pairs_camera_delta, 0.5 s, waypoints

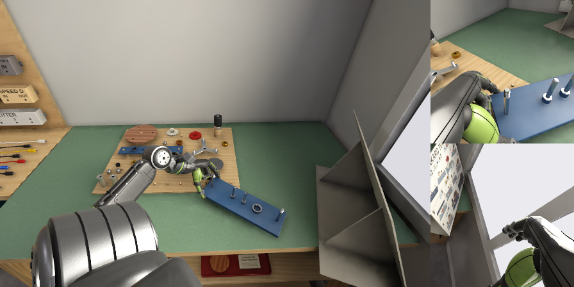R 430 176 117, 0 79 61, 66 -46 59, 96, tips 15 -12 123, 21 106 124, 4 106 125, -13 107 122, -28 104 102. L -15 145 715, 43 84 33, -52 53 -67, 57, tips 14 0 125, 13 -97 125, 6 -45 63, -10 -43 56, -22 -41 51. Base. Head 52 38. Camera 594, 0 -79 -62

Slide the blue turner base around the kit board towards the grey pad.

R: position x=+0 y=+1 z=-1 rotation rx=+0.1 ry=+0.0 rz=+0.0 thumb thumb_x=+0 thumb_y=+0 thumb_z=+0 | L: position x=-23 y=+11 z=-22 rotation rx=+0.0 ry=-5.7 rz=-4.5 grip=-15 thumb thumb_x=+3 thumb_y=-46 thumb_z=-6 index index_x=+6 index_y=+54 index_z=-7 middle middle_x=+0 middle_y=+0 middle_z=+0 ring ring_x=+0 ring_y=+1 ring_z=+0 little little_x=+0 little_y=+0 little_z=+0 | base forward=+0 left=+0 turn_left=+0.0 | head pan=-0.1 tilt=+0.0
